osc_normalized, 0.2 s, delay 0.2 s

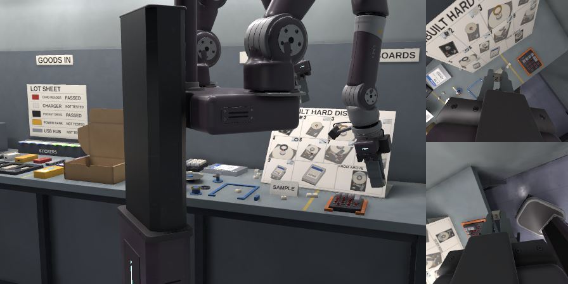R 373 -195 979, 32 -1 -95, -81 -52 -28, 17. L 437 190 1162, 32 -1 -95, -17 -98 -5, 17. Base. Camera -491 -983 1245, 45 88 -15, 89 -46 0

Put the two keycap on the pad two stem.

[0.053, 0.157, -0.083, -0.144, -0.016, 0.518, 0.74, 0.000, 0.000, 0.000, 0.000, 0.000, 0.000, 0.74, 0.000, 0.000, 0.000]
